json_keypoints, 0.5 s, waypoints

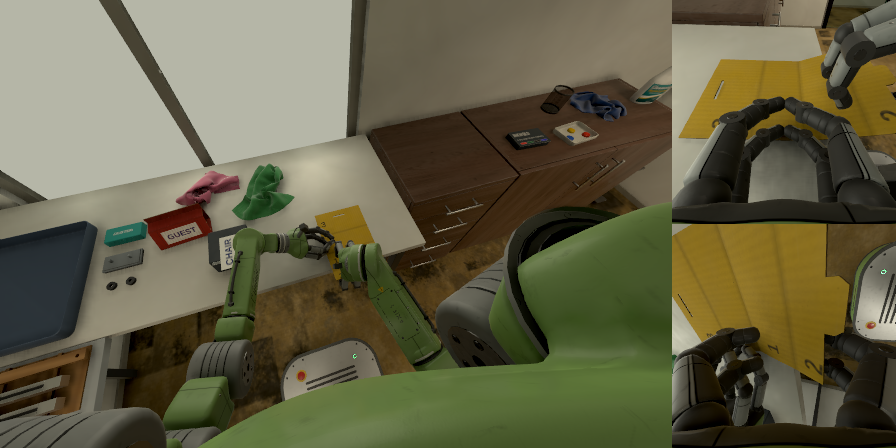R 371 -136 26, 39 5 -92, -91 14 -38, 47, tips 18 -31 130, 18 32 130, -18 33 131, -18 -32 130. L 460 -110 28, 0 -87 -49, -100 0 0, 0, tips 18 7 146, 18 -6 146, -18 -6 145, -18 7 145. Base. Head -18 58. Camera 93 -21 754, 50 -16 -85, -30 -95 0
{"right": {"points": [323.9, -141.6, 136.7, 401.1, -140.4, 39.0, 340.1, -130.7, 13.7], "thumb": [18.4, -31.1, 130.5], "index": [18.4, 31.6, 130.4], "middle": [-18.4, 33.4, 130.9], "ring": [-18.4, -31.6, 130.4]}, "left": {"points": [459.8, -6.0, 87.7, 449.9, -110.3, 28.4, 469.9, -110.3, 28.5], "thumb": [18.4, 7.1, 145.9], "index": [18.4, -6.0, 146.2], "middle": [-18.4, -5.8, 145.1], "ring": [-18.4, 7.1, 145.1]}, "base": [0.0, 0.0, 0.000], "head": [-0.308, 1.018]}

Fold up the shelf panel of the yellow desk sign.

{"right": {"points": [384.8, -143.5, 173.2, 456.0, -141.0, 71.0, 393.0, -131.5, 49.5], "thumb": [18.4, -31.2, 130.4], "index": [18.4, 31.7, 130.1], "middle": [-18.4, 30.1, 130.0], "ring": [-18.4, -31.7, 130.1]}, "left": {"points": [458.1, -5.8, 79.8, 447.7, -109.5, 19.6, 467.7, -109.6, 19.6], "thumb": [18.4, 4.1, 144.9], "index": [18.4, -2.8, 145.0], "middle": [-18.4, -3.3, 144.4], "ring": [-18.4, 2.8, 144.2]}}
